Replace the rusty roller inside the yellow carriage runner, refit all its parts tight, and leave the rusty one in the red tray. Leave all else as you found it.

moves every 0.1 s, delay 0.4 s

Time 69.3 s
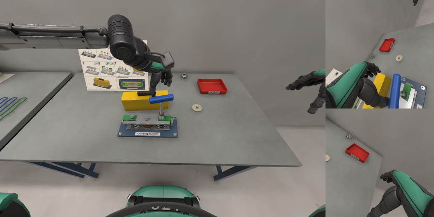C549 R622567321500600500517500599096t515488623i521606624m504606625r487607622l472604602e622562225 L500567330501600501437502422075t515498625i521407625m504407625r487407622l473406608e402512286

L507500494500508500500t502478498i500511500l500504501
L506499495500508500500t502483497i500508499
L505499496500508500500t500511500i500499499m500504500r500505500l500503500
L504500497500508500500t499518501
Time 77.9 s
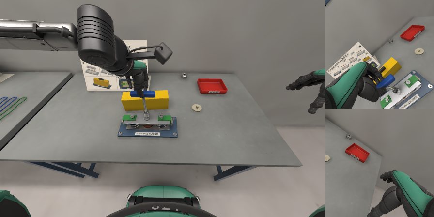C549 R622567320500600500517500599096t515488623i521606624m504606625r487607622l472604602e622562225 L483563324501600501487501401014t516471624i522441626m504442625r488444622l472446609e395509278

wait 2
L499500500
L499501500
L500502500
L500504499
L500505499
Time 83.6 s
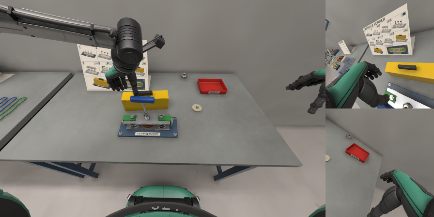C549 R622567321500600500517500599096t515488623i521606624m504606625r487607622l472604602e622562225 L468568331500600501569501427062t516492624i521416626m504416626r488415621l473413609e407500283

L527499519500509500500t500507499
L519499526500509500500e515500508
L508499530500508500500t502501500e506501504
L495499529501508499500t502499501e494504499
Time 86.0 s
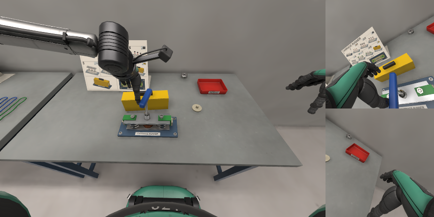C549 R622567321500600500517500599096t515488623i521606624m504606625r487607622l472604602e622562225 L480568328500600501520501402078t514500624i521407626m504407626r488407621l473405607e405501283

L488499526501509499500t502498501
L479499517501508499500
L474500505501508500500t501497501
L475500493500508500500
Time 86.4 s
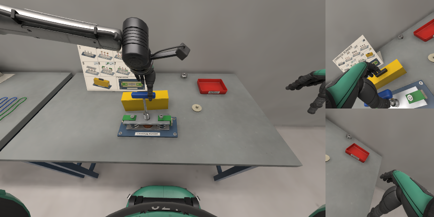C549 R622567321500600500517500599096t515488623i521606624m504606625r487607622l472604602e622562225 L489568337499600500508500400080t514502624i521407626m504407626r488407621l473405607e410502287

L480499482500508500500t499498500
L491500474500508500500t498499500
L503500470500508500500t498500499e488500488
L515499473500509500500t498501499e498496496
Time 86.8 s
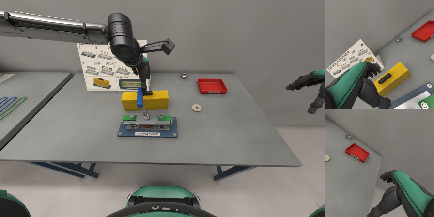C549 R622567320500600500517500599096t515488623i521606624m504606625r487607622l472604602e622562224 L480567343500600501495501400078t517500625i521407626m504407626r488407621l473405607e400506281

L525499480500509500500t499502499e509494506
L531500490499508500500e518493514
L533500502499508500500t500502500e523494518
L528500514500508500500t501502500e521498517
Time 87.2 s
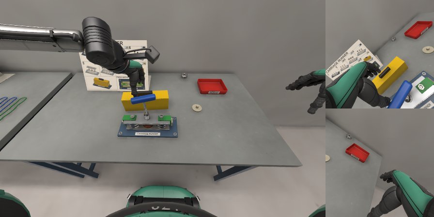C549 R622567320500600500517500599096t515488623i521606624m504606625r487607622l472604602e622562225 L478567332500600501483501401075t515497625i521407626m504407626r488407621l473405607e395506276

L519499524500508499500e516501513
L507499527500508499500t502500500
L494499527501508499500
L484499520501509500500t501498501
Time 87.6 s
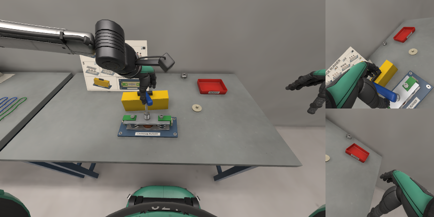C549 R622567321500600500517500599096t515488623i521606624m504606625r487607622l472604602e622562225 L491567330500600500471500404078t513500624i521407626m504407626r488407621l473405607e403504283

L476500510500509500500
L474499497500508499500
L476500485500508499500t499499500
L485499475500508500500e478505480
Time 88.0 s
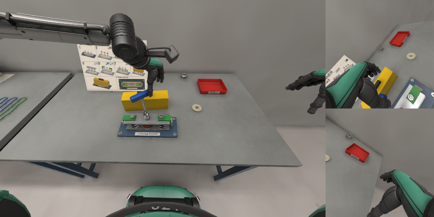C549 R622567320500600500517500599096t515488623i521606624m504606625r487607622l472604602e622562225 L492567341500600501459501409080t516502624i521407626m504407626r488407621l473405607e403507284

L496499469500508501500t498500500e485500484
L507499470500508500500
L515500476500509500500t499502500
L517500483500509500500t501501500r500503500l500502501
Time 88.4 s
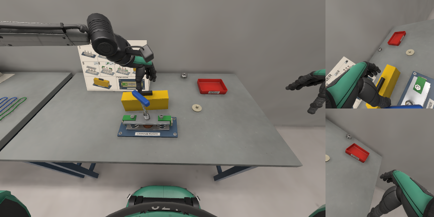C549 R622567320500600500517500599096t515488623i521606624m504606625r487607622l472604602e622562224 L482567338501600500448501415076t516498625i521407626m504407626r488407621l473405607e393511276

L515500489499508500500t501494500i500502500m500502499
L511500493499508500500t502486500i500506500m500504499r500504500l500504502
L508500495500508500500t502476499i500511500m500506499
L507500495500508500500t502481499m500505500
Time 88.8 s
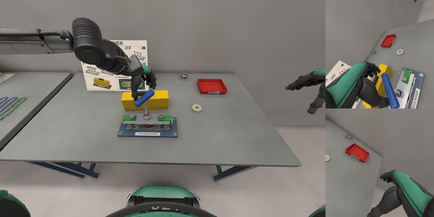C549 R622567321500600500517500599096t515488623i521606624m504606625r487607622l472604602e622562225 L486567327501600501438501422077t514499625i521407626m504407626r488407621l473405607e392510275

L506499495500508500500t501482498i500508500m500504500
L505499496500508499500t500499500i500500501m500500501
L504500497500509499500t499513500i500500499m500505500r500507500l499504500
L503500498500507500500i500502499m500507500r500509500l500508501e501500501
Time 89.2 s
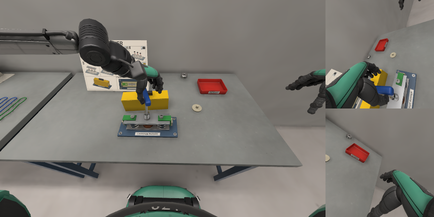C549 R622567321500600500517500599096t515488623i521606624m504606625r487607622l472604602e622562225 L490567324501600501429501430055t515484625i521415626m504411625r488411621l473409609e393510277

Lt500509500i500503499m500507500r500508500
L495500499500498500500t500498500i500503500m500502500r500502500l500503500
L485502496500493500500t500499500i500500501r500504500l500504500
L479503498500488500500t500492500i500504500m500501500r500506500l500506500
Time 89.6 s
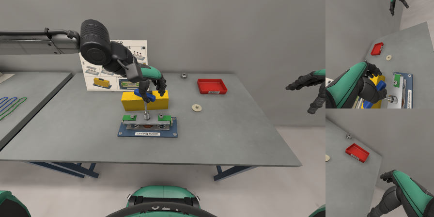C549 R622567321500600500517500599096t515488623i521606624m504606625r487607622l472604602e622562225 L492567322501600501420501440051t515482624i521418626m504415625r488414622l473412609e393511277

L476503506500485500500t500499500i500502500m500502500r500502500l500501500
L481502510500487500500t500496500i500505499m500505500r500503500l500503500
L491501506t500498500m500505500
Lt500496500i500502500m500501500
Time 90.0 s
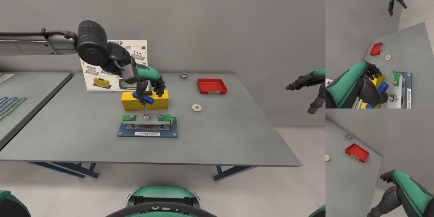C549 R622567320500600500517500599096t515488623i521606624m504606625r487607622l472604602e622562224 L488568321501600501424501435051t515486624i521421626m504419625r488420622l473419609e389512273

Lt501485497i500507499m500502499
Lt500497500i500501500m500501500
L500500500500498500500t500501500i500501500r500502500l500501500e502495500
L500500501500496500500t500502501i500500501m500500501r500503500l500502500
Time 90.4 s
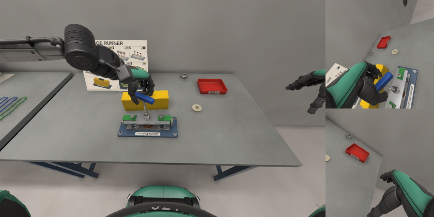C549 R622567320500600500517500599096t515488623i521606624m504606625r487607622l472604602e622562225 L482568324501600501434502425042t515482624i521426625m504424625r488424622l473422609e388513271

L501500501500492501500t501491499i500505500m500502500
L501500500499487501500t500501500i500499500m499500500
L501500500500487500500i500498500m500502500
L501500500500490500500t499507501
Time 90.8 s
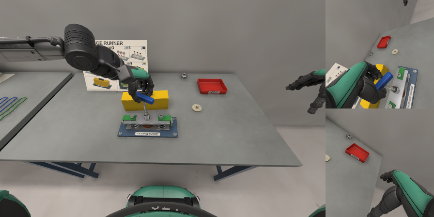C549 R622567320500600500517500599096t515488623i521606624m504606625r487607622l472604602e622562225 L482568324501600501435501424035t515477624i521428625m504425625r488425622l473423609e388512271

L500500500500494500500t500498500i500504500m500505500r500505500l500504500
L500500500500497500500t500496500m500505500
Lm500505500l500504500
Li500501500m500501500l500503500
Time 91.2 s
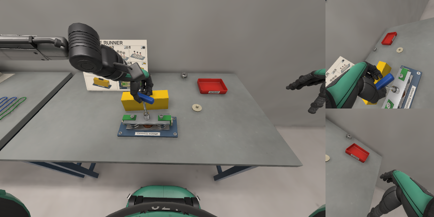C549 R622567320500600500517500599096t515488623i521606624m504606625r487607622l472604602e622562225 L483568324500600501449501414034t515477624i521428625m504426625r488427622l473425609e390510273

Lt501489498i500505499m500502499
Lt500499500i500501500m500501500
Lt501490498i500506499m500504499
Lt499505501i500498501m500501501
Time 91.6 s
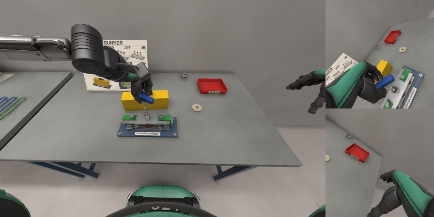C549 R622567320500600500517500599096t515488623i521606624m504606625r487607622l472604602e622562225 L483568324500600501452501412027t515474624i521432625m504432625r488432622l473429609e391510273

Li500503501m500504501r500505500l500505500
Li500498500
Li500499500m500505500r500505500l500505500
Lm500506500r500505500l500505500
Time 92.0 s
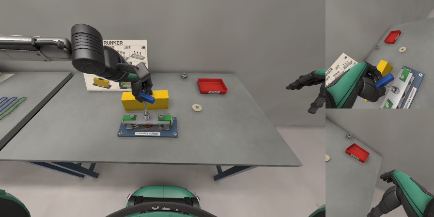C549 R622567320500600500517500599096t515488623i521606624m504606625r487607622l472604602e622562225 L483568324500600501452501412018t516468623i521436625m504434625r488432622l473430609e391510273

Lm500506499r500505500l500506500
Lm500506499r500505500l500506500
Lt501493499i500503499m500501499l500502500
Lt502482495i500509497m500502498r500501500
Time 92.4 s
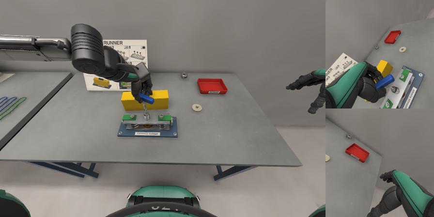C549 R622567320500600500517500599096t515488623i521606624m504606625r487607622l472604602e622562225 L483568324500600501452501412022t515473624i521434625m504438626r488438622l473435609e391510273

Lt503472490i499514495m500504497r500503499
Lt502474490i499512496m501508496r500505498
L500499500500499500500t501476491i499512496m501510496l500501500
L500499500500497500500t500477492
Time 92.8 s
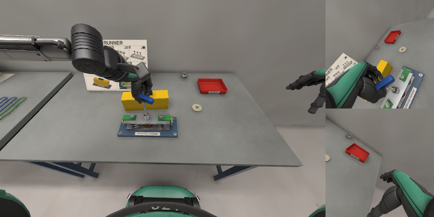C549 R622567320500600500517500599096t515488623i521606624m504606625r487607622l472604602e622562225 L483568324500600501452501412020t515473624i521435625m504441626r488442622l473441610e391510273

L500498500500496500500
L500496500500496500500
L500495500500496500500
L500495500500497500500
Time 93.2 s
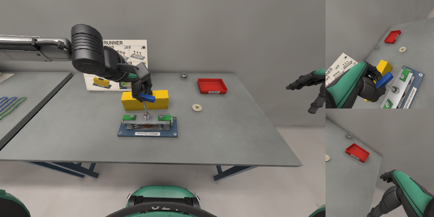C549 R622567320500600500517500599096t515488623i521606624m504606625r487607622l472604602e622562225 L483569324500600500453501412014t517468623i520438624m504440625r487443621l473441610e391510273

L499495500500490500500
L499497500500477500500t498477491r501505498e514487509
L500497499500469501500
L500498500500467501500
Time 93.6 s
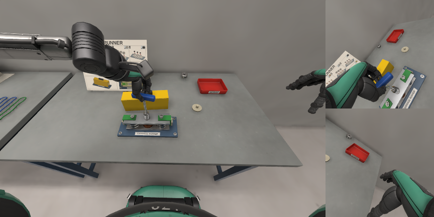C549 R622567320500600500517500599096t515488623i521606624m504606625r487607622l472604602e622562224 L483567324500600500459500409014t517468624i520438624m504440625r487443621l473441610e391509274

L499499500500466500500e528485516
L499500500500466500500
L499499499500466501500
L499499499499466501500e532490515
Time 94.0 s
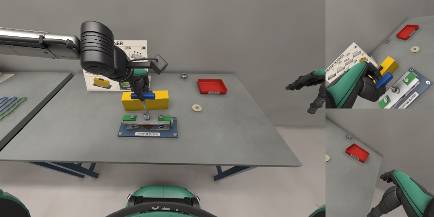C549 R622567321500600500517500599096t515488623i521606624m504606625r487607622l472604602e622563225 L482567324500600500491500400014t517468624i520438624m504441625r488443621l473441610e399504279

L500498499499472500500
L500496499500482500500t497477491
L500493499500490501500
L499491499499493501500
